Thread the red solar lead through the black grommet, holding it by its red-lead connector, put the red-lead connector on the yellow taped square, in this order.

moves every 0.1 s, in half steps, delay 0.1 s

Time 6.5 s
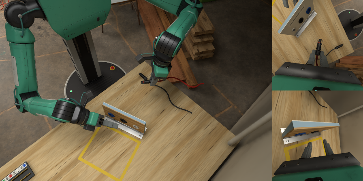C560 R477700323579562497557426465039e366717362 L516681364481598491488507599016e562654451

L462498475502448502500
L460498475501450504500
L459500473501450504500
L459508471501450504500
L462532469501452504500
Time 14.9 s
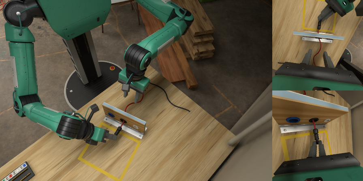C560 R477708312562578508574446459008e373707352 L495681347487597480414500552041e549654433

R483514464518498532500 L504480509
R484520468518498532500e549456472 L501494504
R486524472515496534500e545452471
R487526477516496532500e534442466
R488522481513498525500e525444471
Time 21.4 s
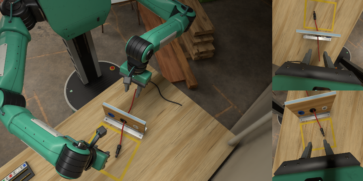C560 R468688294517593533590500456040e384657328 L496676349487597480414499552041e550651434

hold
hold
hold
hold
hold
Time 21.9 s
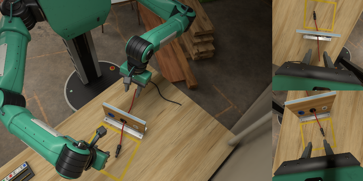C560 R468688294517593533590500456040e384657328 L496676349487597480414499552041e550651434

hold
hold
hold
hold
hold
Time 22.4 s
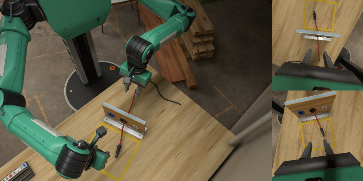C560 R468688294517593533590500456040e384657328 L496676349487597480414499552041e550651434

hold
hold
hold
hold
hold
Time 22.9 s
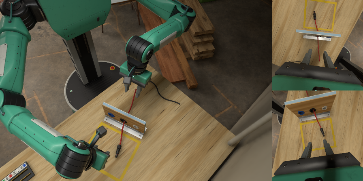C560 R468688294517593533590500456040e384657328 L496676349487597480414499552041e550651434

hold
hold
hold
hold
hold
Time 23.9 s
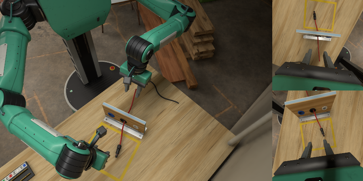C560 R468688294517593533590500456040e384657328 L496676349487597480414499552041e550651434

hold
hold
hold
hold
hold
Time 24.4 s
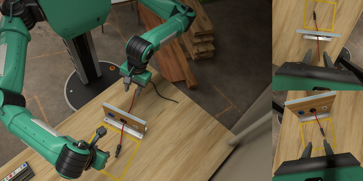C560 R468688294517593533590500456040e384657328 L496676349487597480414499552041e550651434

hold
hold
hold
hold
hold
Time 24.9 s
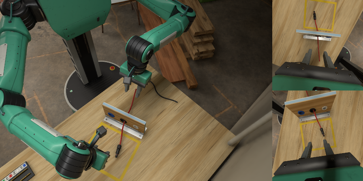C560 R468688294517593533590500456040e384657328 L496676349487597480414499552041e550651434

hold
hold
L498508526498486500500e508518512
L497520553498470500500
L496530575498456500500
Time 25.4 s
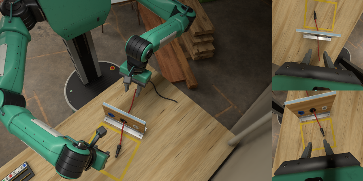C560 R468688294517593534590500456040e384657328 L496677350488597479412500548041e551652435

L496536587498448500500
L494540593498444500500
L494540593498444500500
L496542595500444500500
L496542595500444500500e518510539
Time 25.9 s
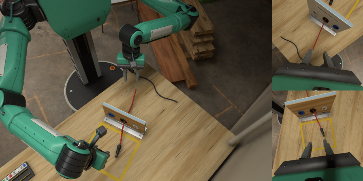C560 R468688294517593533590500456040e384658328 L494687373500597474400501501041e559661448

L494540595498444498500e523482534
L494540595498442498500e522478529
L494540595500442500500e517478524
L495538591500446500500e516478520
L496530577500456500500e508476510
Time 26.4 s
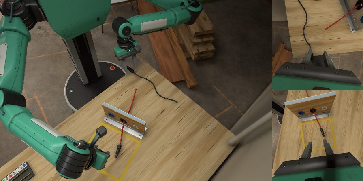C560 R468688294517593533590500456040e384657328 L492699399514596476414500449041e564659457

L496522554500468500500e503478503
L498510528500482500500e502484500
L500502510e502496502
hold
L500500502
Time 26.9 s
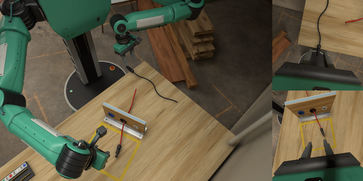C560 R468688294517593533590500456040e384657328 L492704411520596480430500429041e566654459

L500502500
L501518494500502500500
L504538489
L504546489500502500500
L504544489500502500500
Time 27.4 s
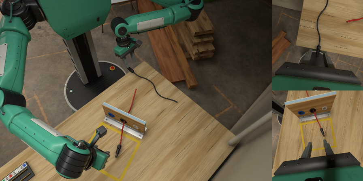C560 R468688294517593533590500456040e384657328 L492709410520596480429500430041e565657459

L504536493
L503528497
L500520500
L500512500
L500504500
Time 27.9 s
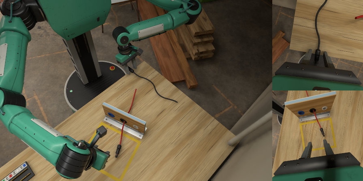C560 R468688294517593533590500456040e384657328 L493718408519596480428500430041e565663461

hold
L500500502500500500460
hold
hold
hold
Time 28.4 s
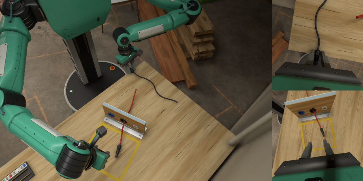C560 R468688294517593533590500456040e384657328 L493719407519596480428500430018e565663461

hold
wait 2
L507490497
L516482493500502500500
L528478486e511474515
L535480479500502500500e513470517
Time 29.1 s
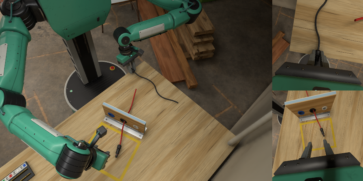C560 R468688294517593533590500456040e384657328 L495717406519596480428500431017e566662462

L540486474500502500500e512480521
L542494474500502500500
L542502474500504500500
L540504474
L533510479498502500500
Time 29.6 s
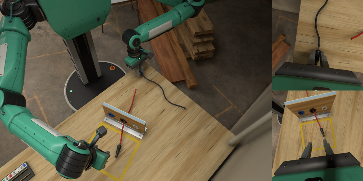C560 R468688294517593533590500456040e384657328 L506715399519596481426501433017e569657467

L523516487
L514516493
L509512496
hold
hold
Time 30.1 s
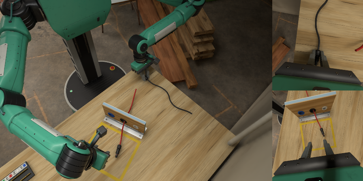C560 R468688294517593533590500456040e384657328 L513719395519596480425500433017e569658470

hold
hold
hold
L498500502
hold
hold
L498500502500502500513
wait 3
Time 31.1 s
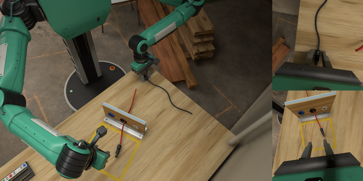C560 R468688294517593533590500456040e384657328 L512719395519596479425500434030e569658470

L500496502500500500503
L497480503
L494458507500500500503
L492434510e503464495
L492416510500498500503e504452493
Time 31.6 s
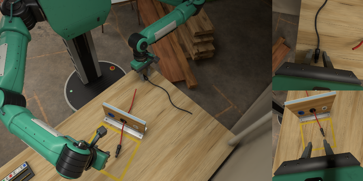C560 R468688294517593533590500456040e384657328 L512715396518596479425500434035e570656470

L494410509
L494414507
L494428507
L497444505
L499468504
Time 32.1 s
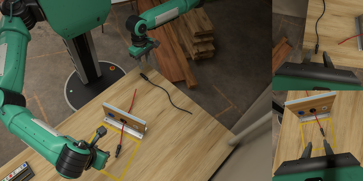C560 R468688294517593533590500456040e384657328 L510693398518596480425500433038e571644469

hold
hold
hold
L498498502
hold
hold
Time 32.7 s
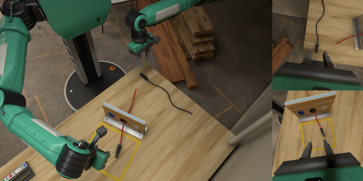C560 R468688294517593533590500456040e384657328 L510689398518596480425500433038e571642468

hold
hold
hold
hold
hold
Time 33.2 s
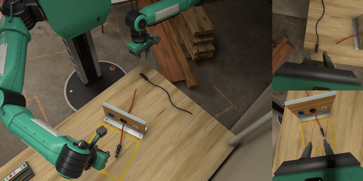C560 R468688294517593533590500456040e384657328 L510689398518596480425500433038e570642468

hold
hold
hold
hold
hold
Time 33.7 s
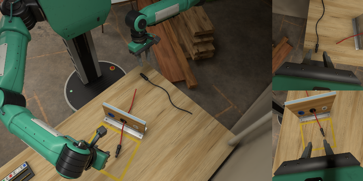C560 R468688294517593533590500456040e384657328 L510689398518596480425500433038e570642468

done
